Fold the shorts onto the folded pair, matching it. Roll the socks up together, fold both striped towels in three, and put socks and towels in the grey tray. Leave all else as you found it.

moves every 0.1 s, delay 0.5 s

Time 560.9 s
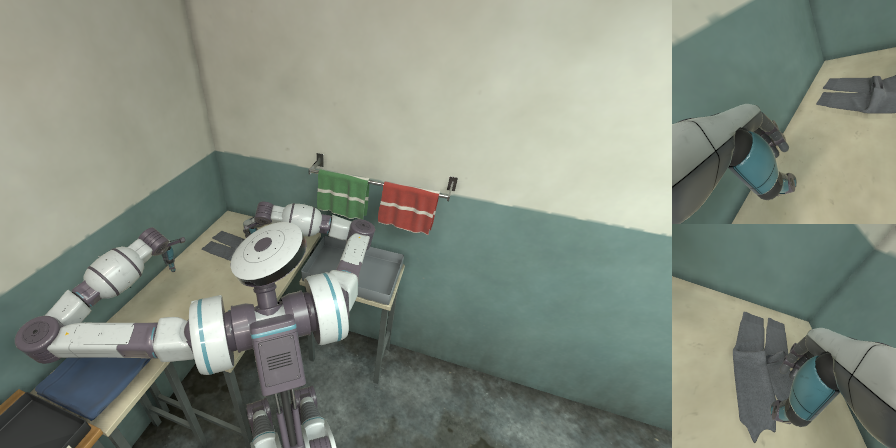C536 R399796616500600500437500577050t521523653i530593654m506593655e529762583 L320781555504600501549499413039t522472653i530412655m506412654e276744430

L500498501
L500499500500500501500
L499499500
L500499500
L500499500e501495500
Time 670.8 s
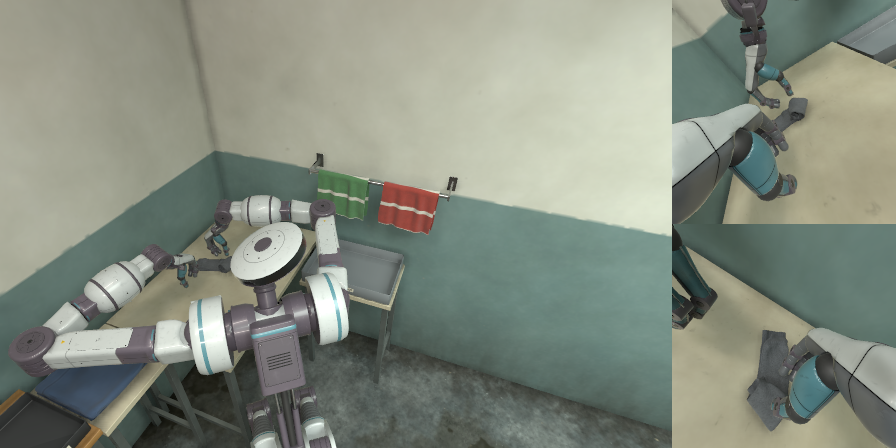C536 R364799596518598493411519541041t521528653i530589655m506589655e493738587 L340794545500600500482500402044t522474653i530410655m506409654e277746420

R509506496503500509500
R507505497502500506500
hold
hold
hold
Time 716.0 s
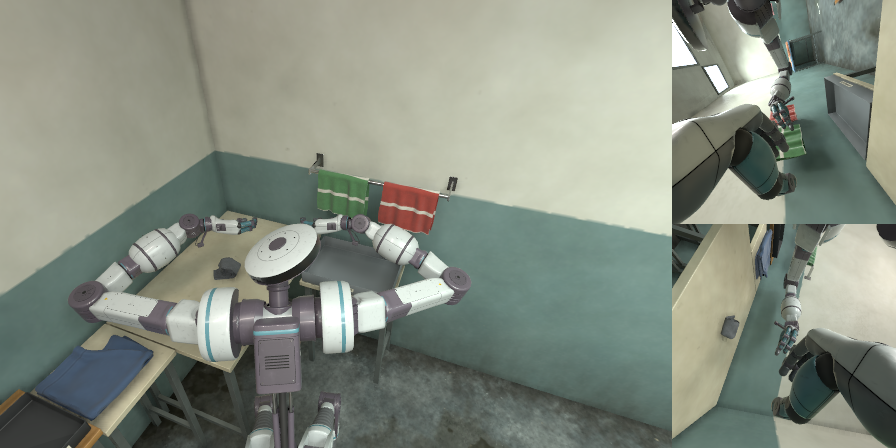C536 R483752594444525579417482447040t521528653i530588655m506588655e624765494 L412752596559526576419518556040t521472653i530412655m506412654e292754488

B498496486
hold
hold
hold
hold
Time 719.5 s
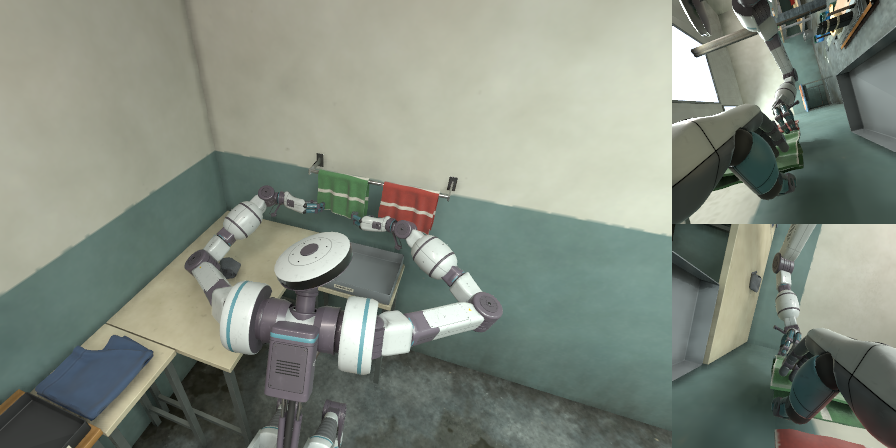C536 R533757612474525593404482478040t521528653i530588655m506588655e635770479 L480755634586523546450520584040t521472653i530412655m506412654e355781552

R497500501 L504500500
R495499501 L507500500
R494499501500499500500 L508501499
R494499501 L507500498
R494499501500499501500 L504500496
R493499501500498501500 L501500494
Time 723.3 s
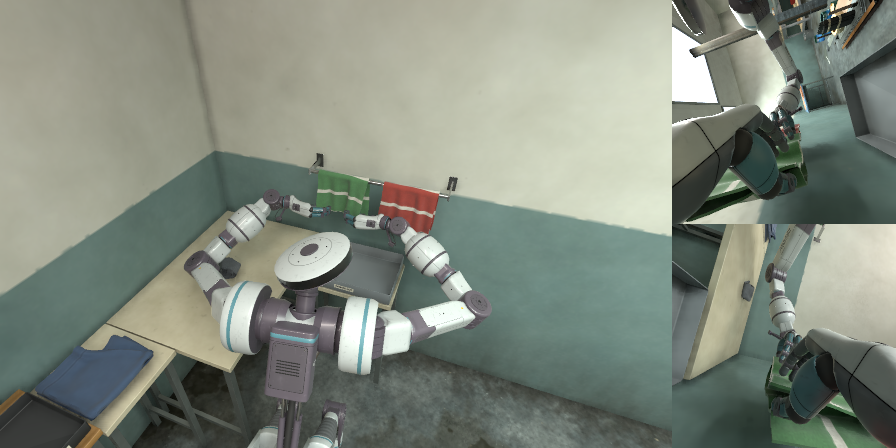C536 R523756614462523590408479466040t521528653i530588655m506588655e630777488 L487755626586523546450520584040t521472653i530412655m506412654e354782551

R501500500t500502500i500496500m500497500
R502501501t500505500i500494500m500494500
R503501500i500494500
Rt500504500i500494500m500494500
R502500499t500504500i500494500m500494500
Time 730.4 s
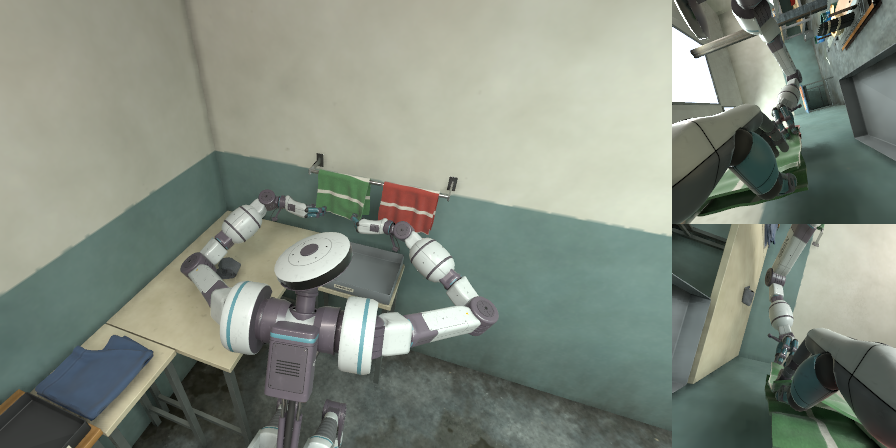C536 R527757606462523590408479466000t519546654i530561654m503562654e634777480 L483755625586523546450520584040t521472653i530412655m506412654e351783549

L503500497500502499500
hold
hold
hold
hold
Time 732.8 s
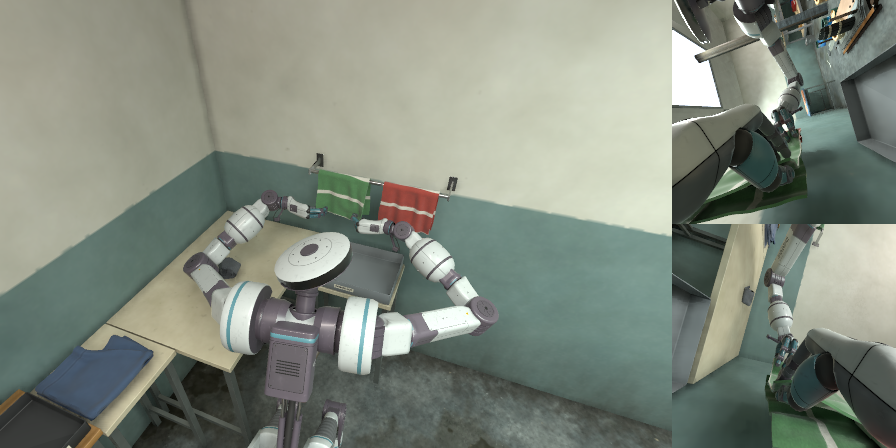C536 R527757606462523590408479466000t519546654i530561654m503562654e634777480 L485756624588522543453521586013t522459653i530427655m506424654e353784550

L499500498t500494499i500507498m500504500
Lt500492499i500506498m500505500
Lt501496499m500506500
L500500499m500506500
Lt501493498i500504499m500503499
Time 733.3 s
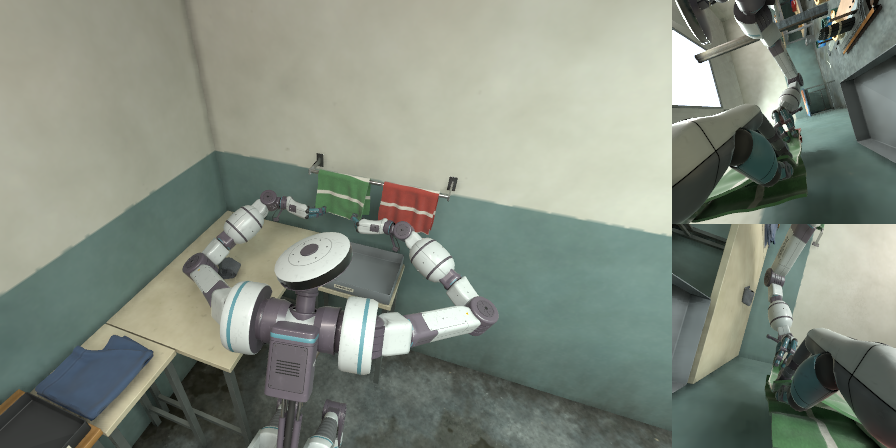C536 R527757606462523590408479466000t519546654i530561654m503562654e634777480 L484756624588522543453521586002t521454654i530433656m506430654e353784550

Lt502478494i499511496m500504497
Lt504465487i499520491m501508494
Lt506457481i498527487m501512493
hold
hold
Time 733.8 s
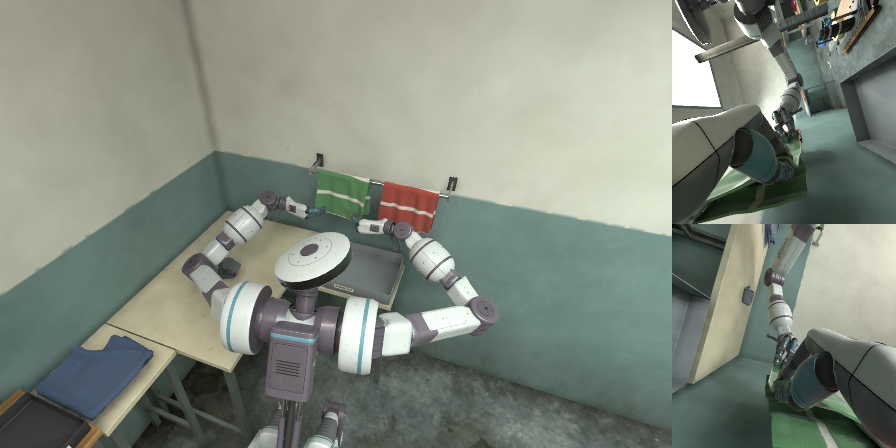C536 R527757606462523590408479466000t519546654i530561654m503562654e634777480 L483756623588522543453521586000t520457655i530437655m506436656e352784549

hold
hold
R501495498 L498496499
R501489496 L496490497500499500500e494492498
R501481493501501499500 L494483494501499500500e492488498
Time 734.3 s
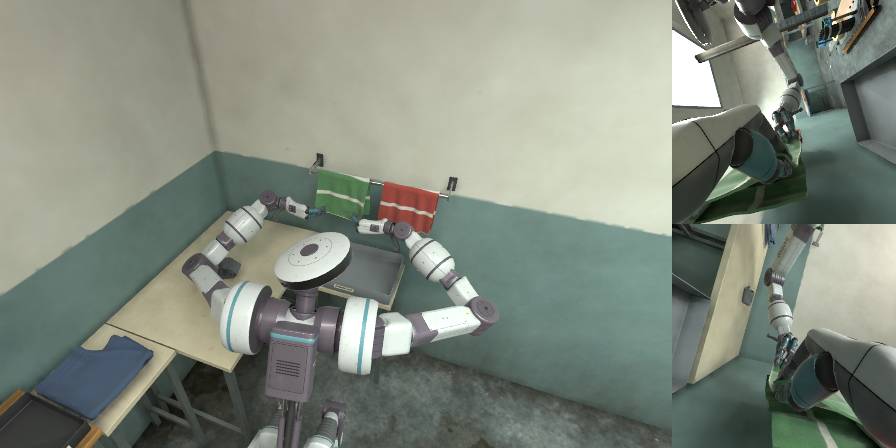C536 R527757606462523590408479466000t519546654i530561654m503562654e634777480 L483756623588522543453521586000t519452654i529435655m505436654e352784549

R501474491502501499500 L493477493502499500500
R501468490502501499500e505481497 L493470493503499500500
R500463491503501499500e505478498 L493465493503499499500
R500460491503501499500 L494462492503499499500
R500460492503501499500 L495461493503499499500e497483502
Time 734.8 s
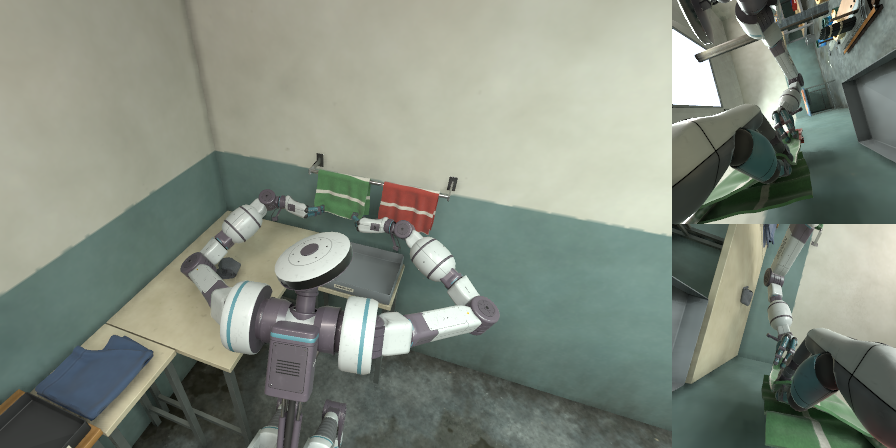C536 R527753605463523590408480467000t519546654i530561654m503562655e635774479 L482752622587522543452520586000t519451654i530436655m505435655e350781549

R500460493503501498500 L495460495503499499500e498481503
R500460494503501499500 L495459496502499499500e499481504
R500460495502501499500 L496459497502499499500e501482505
R501460496502501499500 L496459498503499499500e503483506
R501459496503501499500 L496459498503499498500e504482506
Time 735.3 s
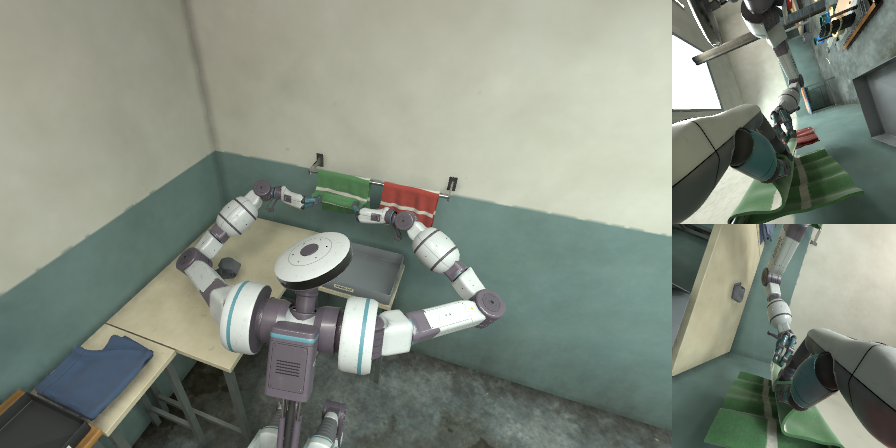C536 R527733600465519592407484467000t520546654i530561654m503562655e636764480 L479733618587519546451516586000t519451654i530436655m505435655e348774549

R502459497 L496459498e506481507
R502458497502500500500 L497458499502500499500e506479507
R502459498502500500500 L497459500502499499500
R502459498502501499500e495482510 L497459500502499499500
R501458498502501499500e496478507 L496458499
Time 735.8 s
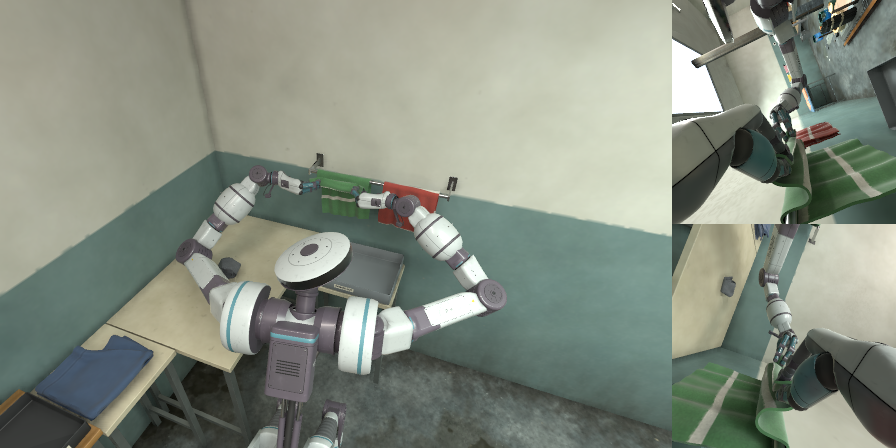C536 R526711598466515593406488468000t520546654i530561654m503562655e636753484 L478711616587515547451513586000t519451654i530436655m505435655e350764553

R501458497502501500500e494478509 L496458498502499499500
R502458496502501500500e494481509 L496459498502499498500
R502458496502500500500e494480508 L497459499502499498500
R502458497503500499500e493479508 L496459499502499499500e504486500
R501459496503500499500e492479509 L495458497502498499500e509476504
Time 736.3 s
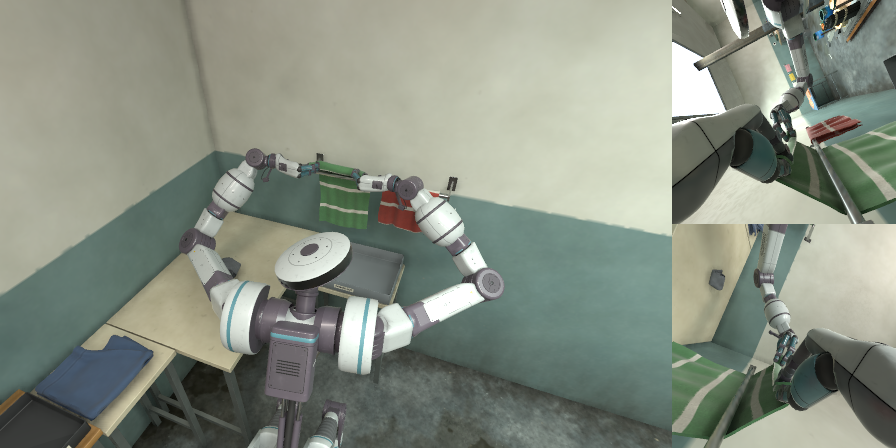C536 R525689597466513593406490467000t520546654i530561654m503562655e633743490 L478689615587513547451511587000t519451654i530436655m505435655e355752557

R500460495502500500500e491479509 L495459495502498499500e506474501
R501458493502500500500e491479508 L495458493e507473500
R500459492502500499500e491478507 L495459493502498499500e507475499
R500459492502500500500e490478507 L495459492502498499500e506475499
R500460492502500500500e490479506 L493460491502498499500e505476498
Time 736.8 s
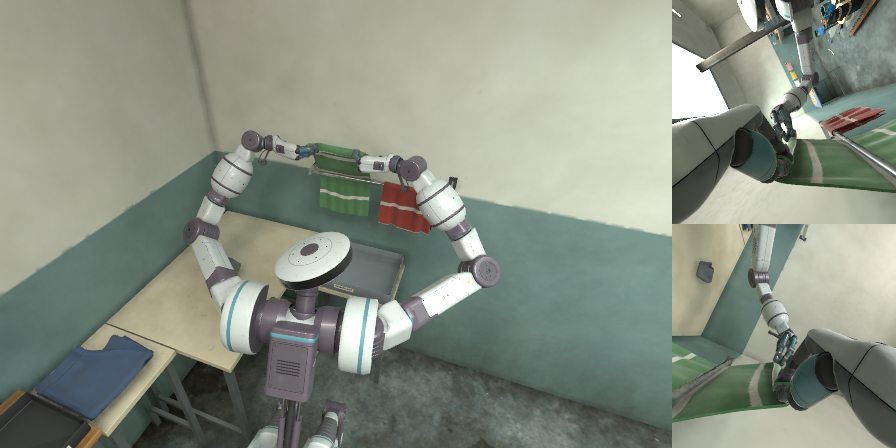C536 R525667596465510593406492466000t520547653i530561654m503562655e628732496 L477667614587510549451508587000t519451654i530436655m505435655e361740561

R499460491503499500500e490478506 L493460490502498499500e505476496
R499460489503499499500e490477504 L493461488502498498500e503476495
R499461487503499499500e489477504 L493462485503498498500
R498463485503499500500e490480503 L492463483503497499500
R498465483503499500500e491481501 L492465481503497499500
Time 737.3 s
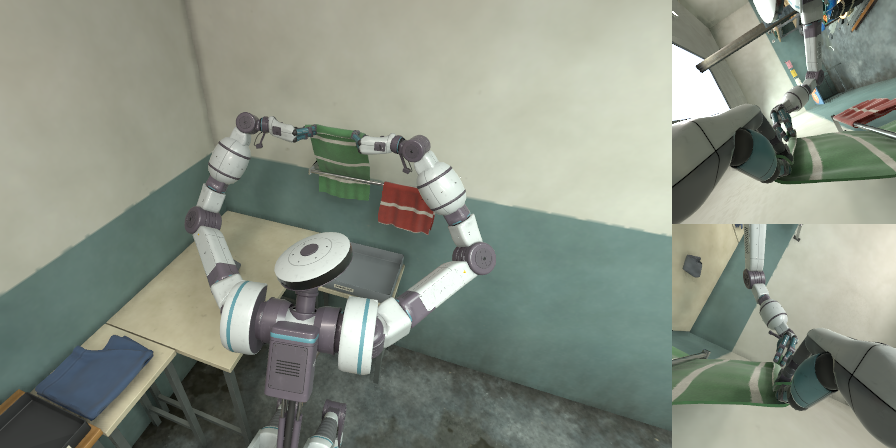C536 R524645592464508593407494464000t520547653i530561654m503562655e622720501 L476645609586508550449506586000t519451654i530436655m505435655e365725561

R499467481503499499500e492481499 L492467478503497498500
R498471482503498499500e493484499 L492472479503497498500
R498476483503498500500 L492477481
R500483487 L493484486501498499500
R501489492502500500500 L495489492501498499500
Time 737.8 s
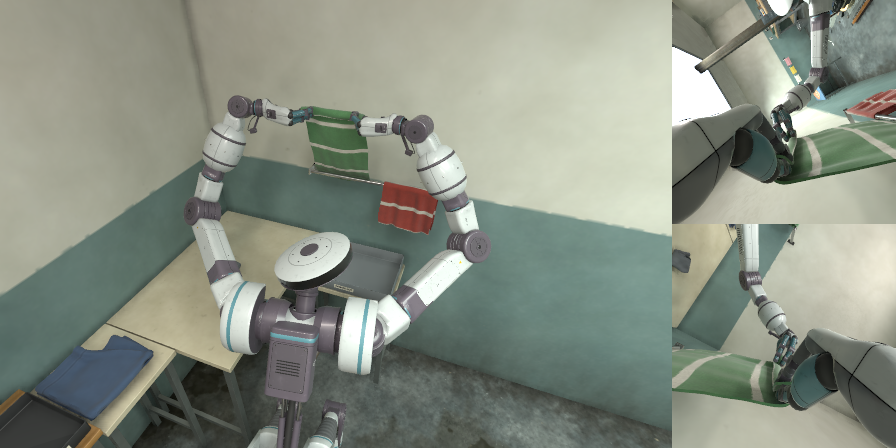C536 R522624586461504592408497461000t520547653i530561654m503562655e616709503 L473624601584504553447502584000t519451654i530436655m505435655e367712558

R502494496 L496494497
L497498500
hold
hold
hold
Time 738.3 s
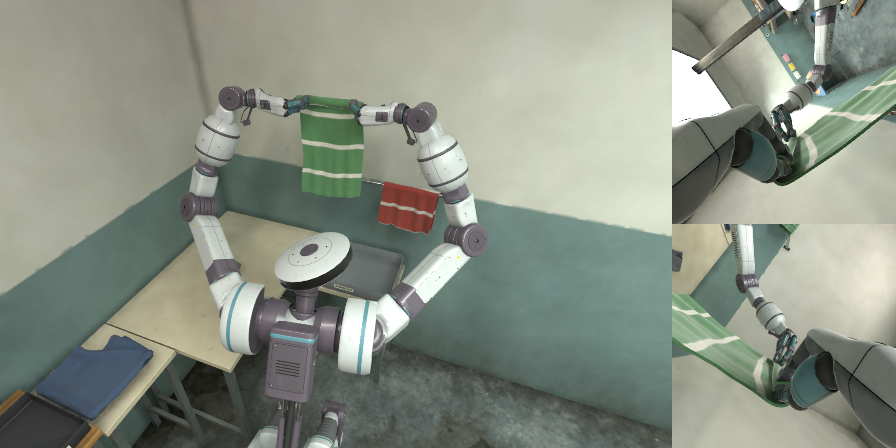C536 R520613578458500591409500458000t520547653i530561655m503562655e613702504 L471613592583500556444500583000t519451654i530436655m505435655e366705555

hold
hold
hold
hold
hold
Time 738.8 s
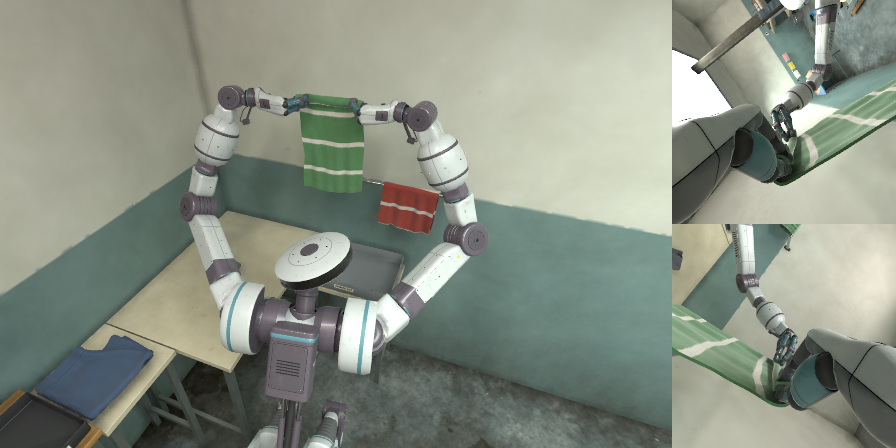C536 R520612578458500591409500458000t520547653i530561655m503562655e613702504 L471613592583500556444500583000t519451654i530436655m505435655e366705554

hold
hold
hold
hold
hold
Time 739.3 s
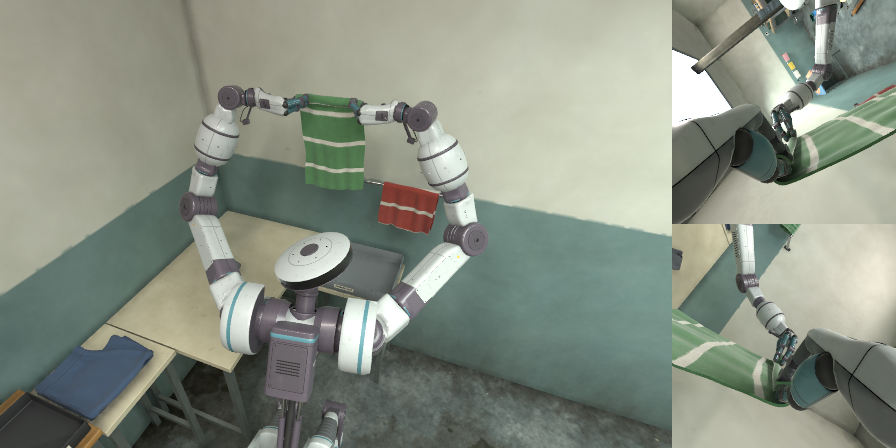C536 R520612578458500591409500458000t520547653i530561655m503562655e613702504 L471613591583500556444500583000t519451654i530436655m505435655e366705554

hold
hold
hold
hold
hold
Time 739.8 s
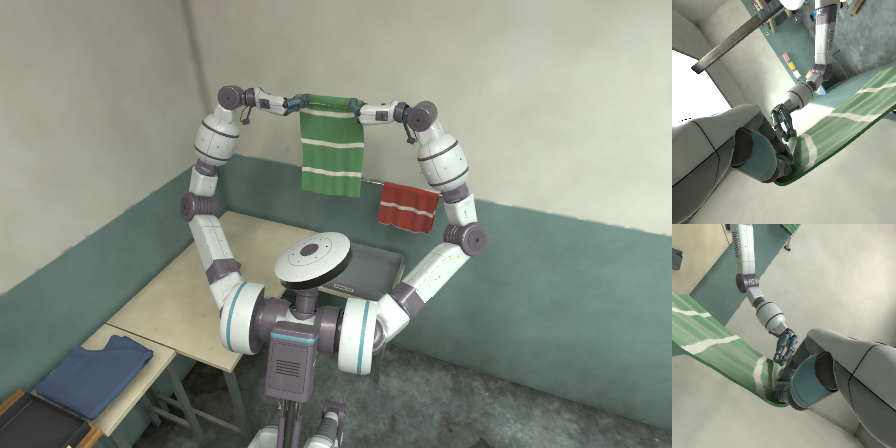C536 R520612578458500591409500458000t520547653i530561655m503562655e613702504 L471613591583500556444500583000t519451654i530436655m505435655e366705554

hold
hold
hold
hold
hold
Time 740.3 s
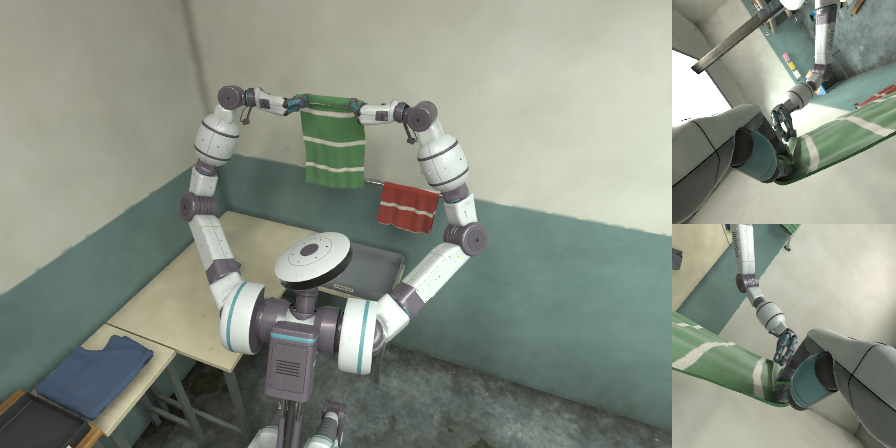C536 R520612578458500591409500458000t520547653i530561655m503562655e613702504 L471613591583500556444500583000t519451654i530436655m505435655e366705554

hold
hold
hold
hold
hold
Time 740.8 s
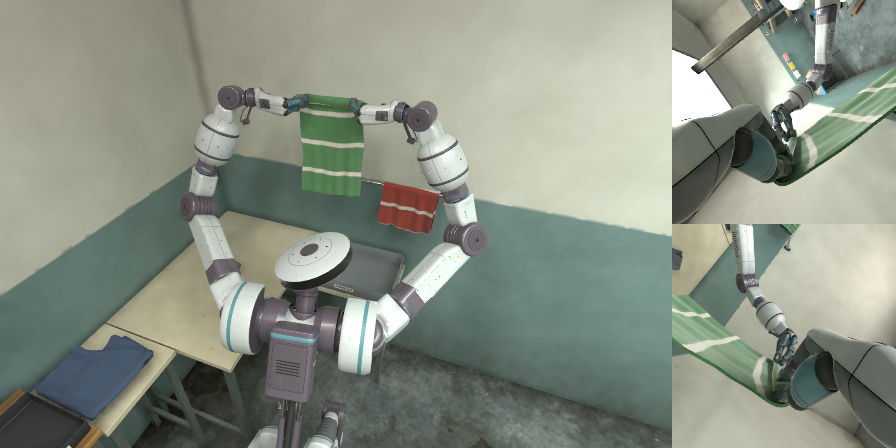C536 R520612578458500591409500458000t520547653i530561655m503562655e613702504 L471613591583500556444500583000t519451654i530436655m505435655e366705554

hold
hold
hold
hold
hold
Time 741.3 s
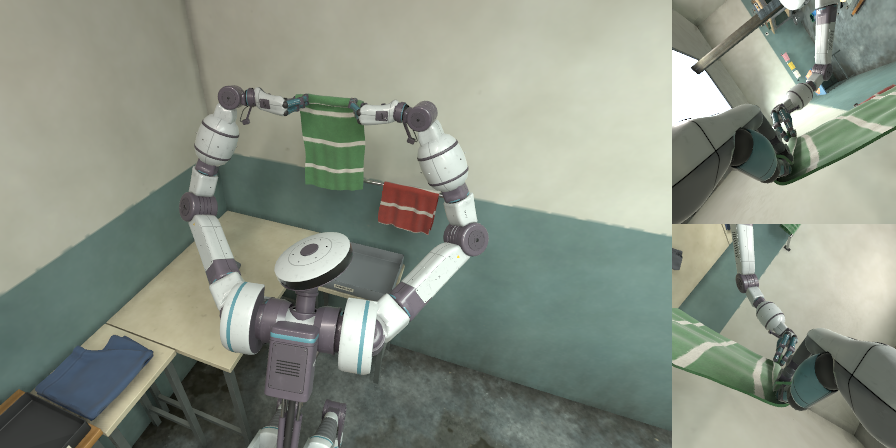C536 R520612578458500591409500458000t520547653i530561655m503562655e613702504 L471613591583500556444500583000t519451654i530436655m505435655e366705554

hold
hold
hold
hold
hold
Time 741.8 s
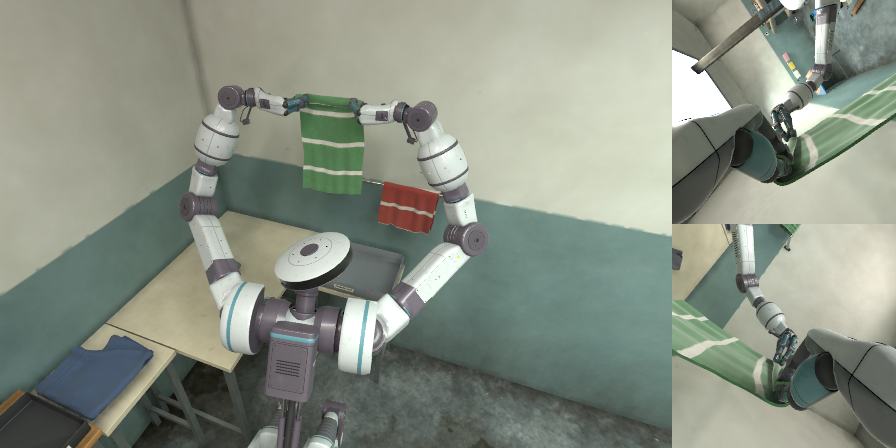C536 R520612578458500591409500458000t520547653i530561655m503562655e613702504 L471613591583500556444500583000t519451654i530436655m505435655e366705554

hold
hold
hold
hold
hold
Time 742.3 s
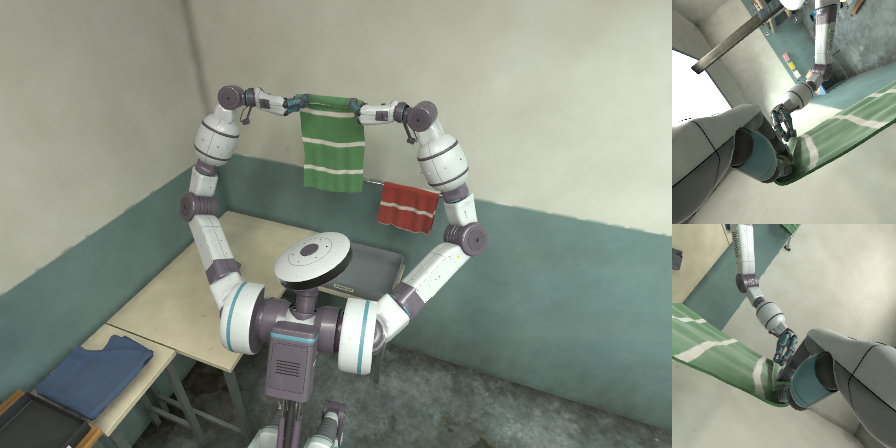C536 R520612578458500591409500458000t520547653i530561655m503562655e613702504 L471613591583500556444500583000t519451654i530436655m505435655e366705554

hold
hold
hold
hold
hold
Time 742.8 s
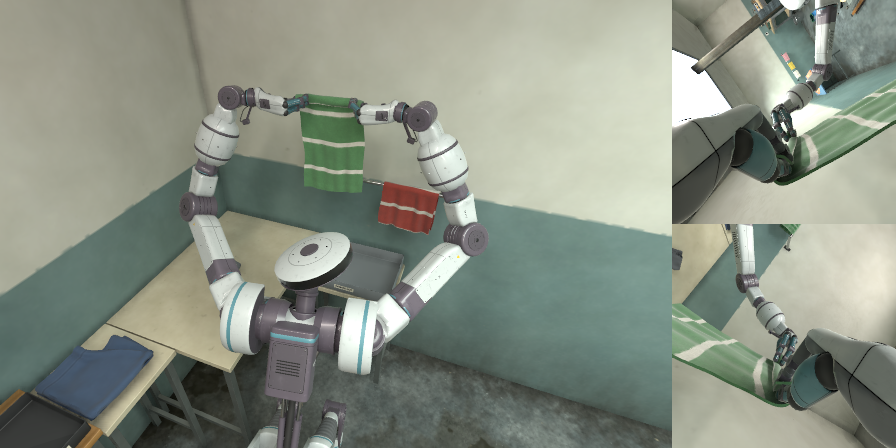C536 R520612578458500591409500458000t520547653i530561655m503562655e613702504 L471613591583500556444500583000t519451654i530436655m505435655e366705554

hold
hold
hold
hold
hold
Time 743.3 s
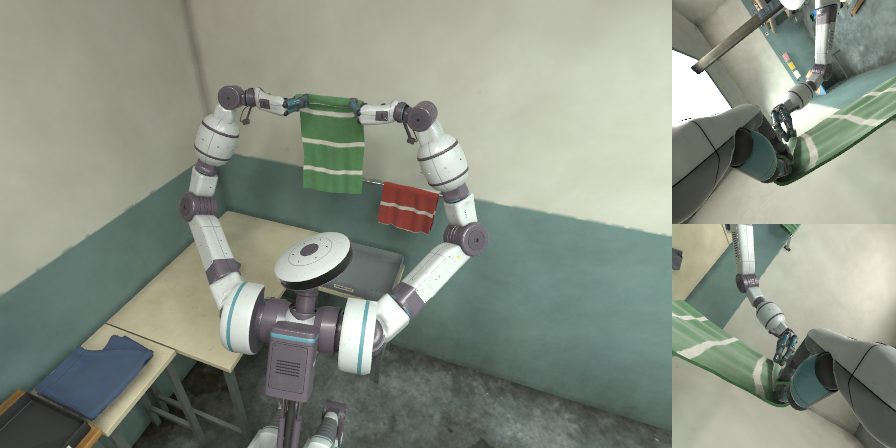C536 R520612578458500591409500458000t520547653i530561655m503562655e613702504 L471613591583500556444500583000t519451654i530436655m505435655e366705554

hold
hold
hold
hold
hold
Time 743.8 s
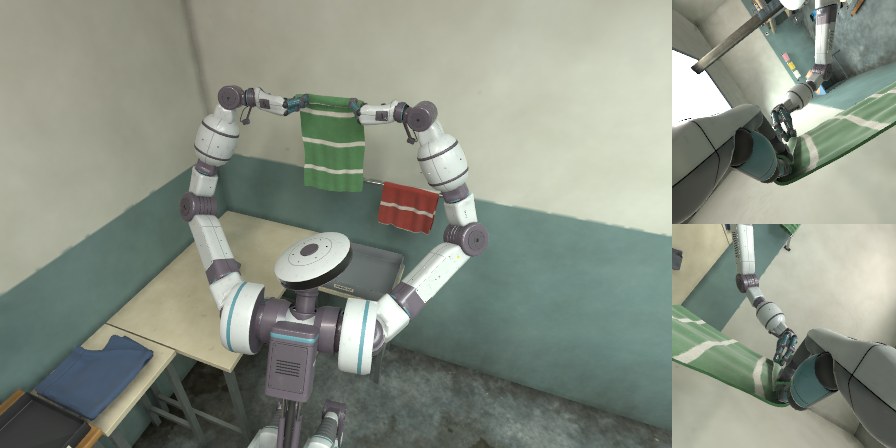C536 R520612578458500591409500458000t520547653i530561655m503562655e613702504 L471613591583500556444500583000t519451654i530436655m505435655e366705554

hold
hold
hold
hold
B500500501
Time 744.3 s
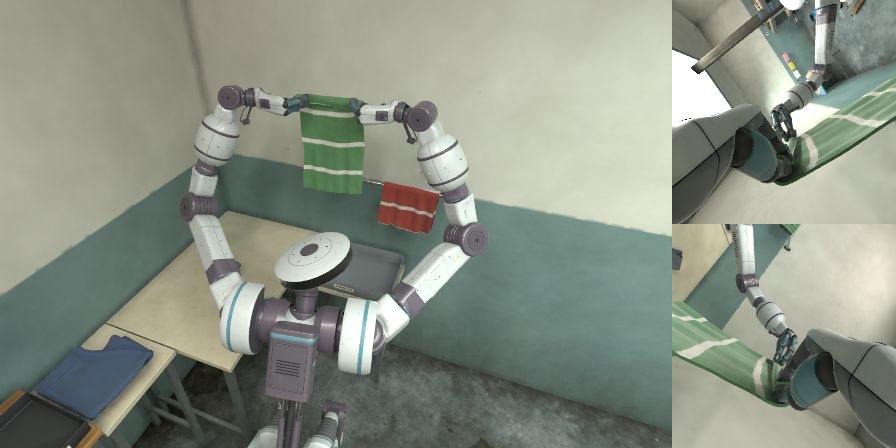C536 R520612578458500591409500458000t520547653i530561655m503562655e613702504 L471613591583500556444500583000t519451654i530436655m505435655e366705554

B500499506
B500498514
B499497523
B499496530
B499495537
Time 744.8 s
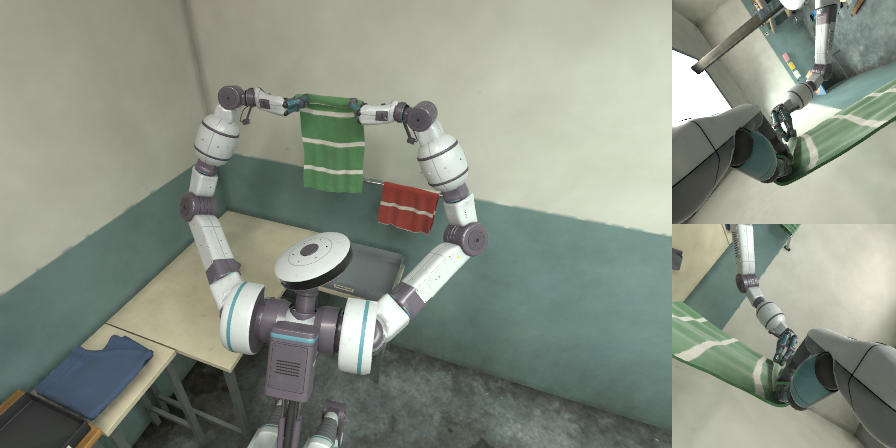C536 R520612578458500591409500458000t520547653i530561655m503562655e613702504 L471613591583500556444500583000t519451654i530436655m505435655e366705554

B500493545
B499492551
B499492557
B499491562
B499490568
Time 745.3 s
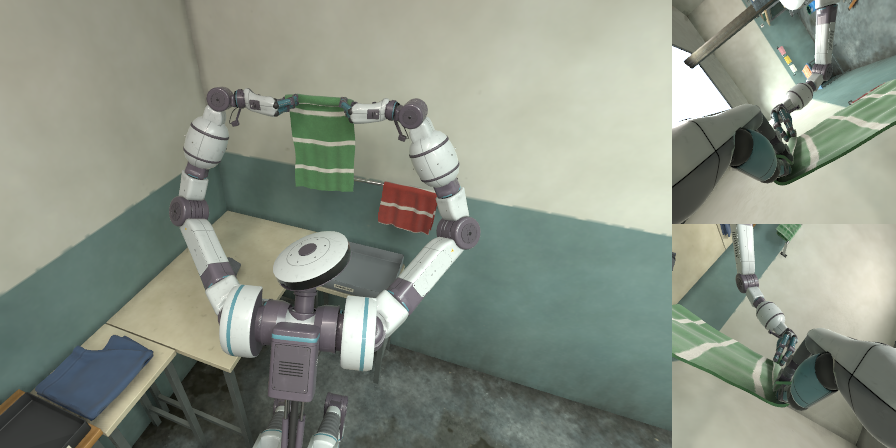C536 R509612581451500587413500451000t520547653i530561655m503562655e609702512 L459613591578500563437500578000t519451654i530436655m505435655e359705547

B499490572
B499490575
B499489578
B499488581
Lt507462482 B499488582
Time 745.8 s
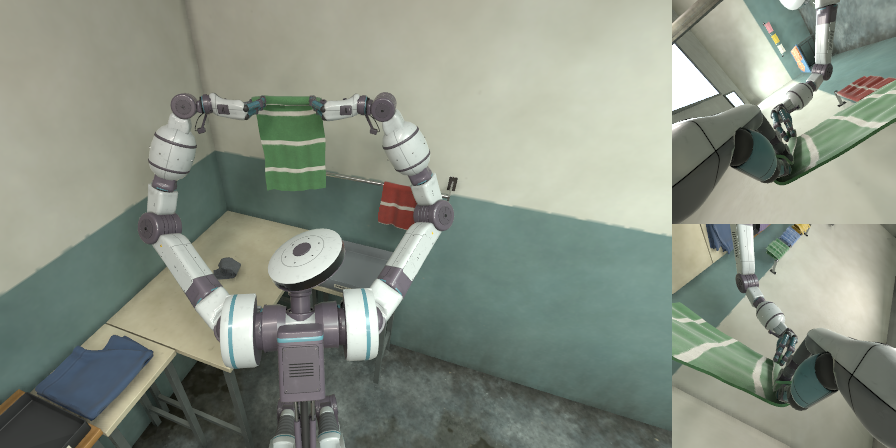C536 R475612585432500573427500432000t520547653i530561655m503562655e587702544 L424613583561500579421500561000t519450654i530436655m505435655e337705514

B499488582
B499489582
B499489582
B499489580
B499489577
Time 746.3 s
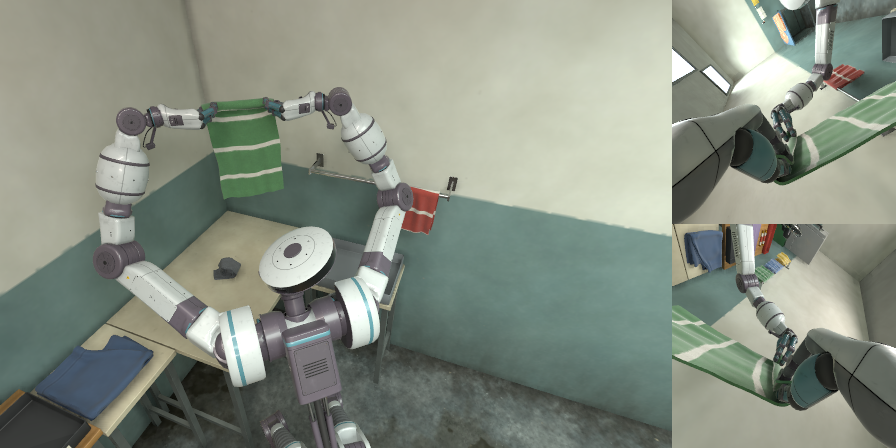C536 R433612578413500550450500413000t520547653i530562655m503563655e552702572 L385613561535500594406500535000t519450654i530436655m505435655e322705470

B499489574
B499490570
B499490566
B499491560
B500492554
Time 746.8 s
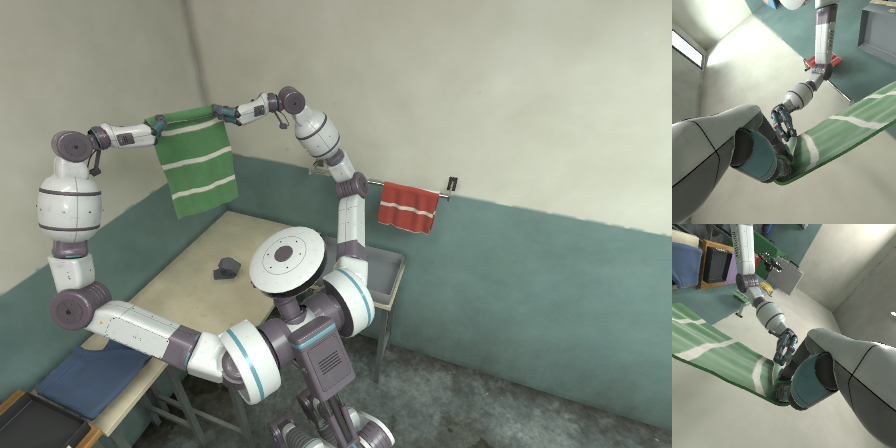C536 R394612559402500521479500402000t519548653i530562655m503563655e509702589 L353613528504500600400500504000t519450654i530436655m505435655e320705422

B500494548
B499494542
R501500502 B499495535
B499496527
B500498519
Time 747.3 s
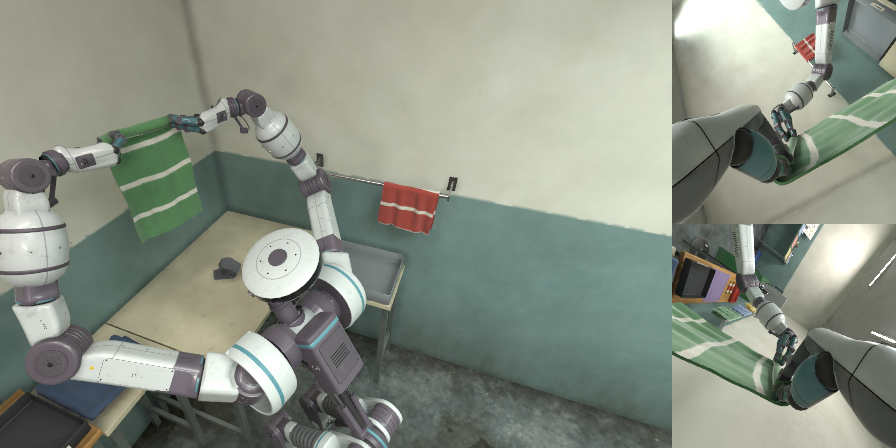C536 R369612536400500497503500400000t519548653i530562655m503563655e473702593 L337613496480500598402500480000t519450654i530436655m505435655e330705385

B500499511
hold
hold
hold
hold
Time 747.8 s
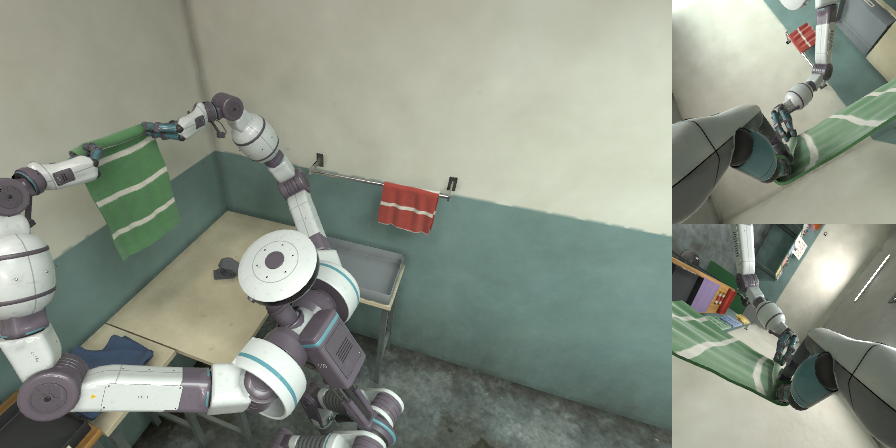C536 R358612522401500485515500401000t519548653i530562655m503563655e455702592 L331612478468500595405500468000t519450654i530436655m505435655e338705368

hold
hold
R500500500 L500500500500500500500
hold
hold
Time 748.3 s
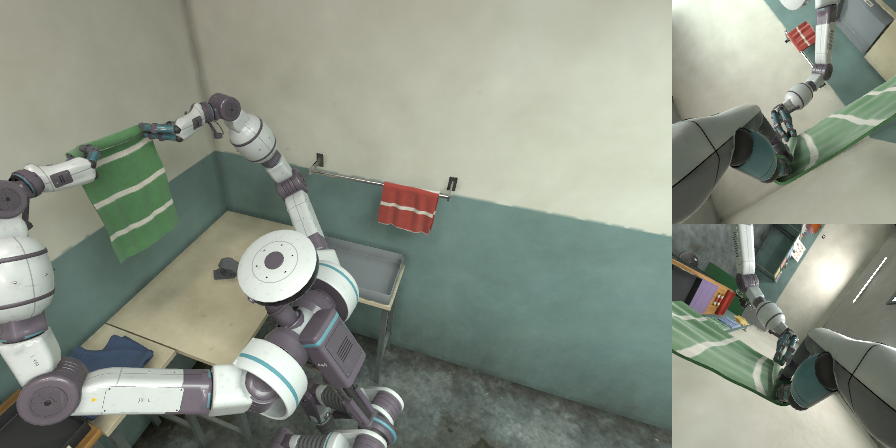C536 R357612521401500484516500401000t519548653i530562655m503563655e454702592 L331613478468500595405500468000t519450654i530436655m505435655e339705367

hold
hold
hold
hold
hold
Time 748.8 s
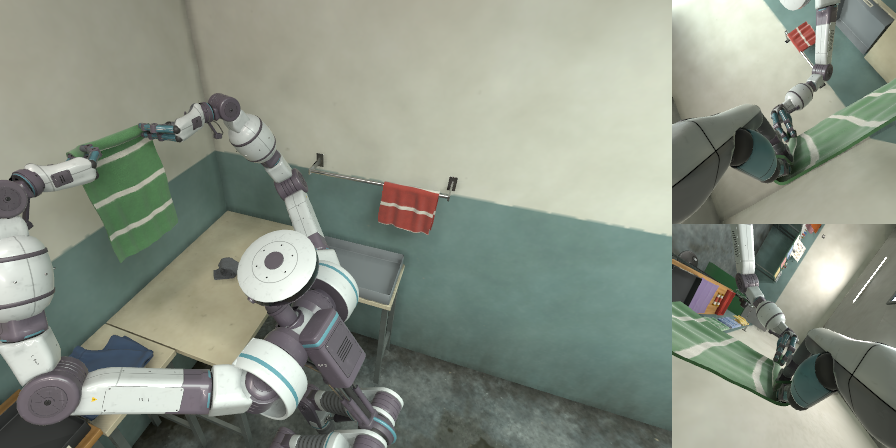C536 R357612521401500484516500401000t519548653i530562655m503563655e454702592 L331613478468500595405500468000t519450654i530436655m505435655e339705367

hold
hold
hold
hold
hold
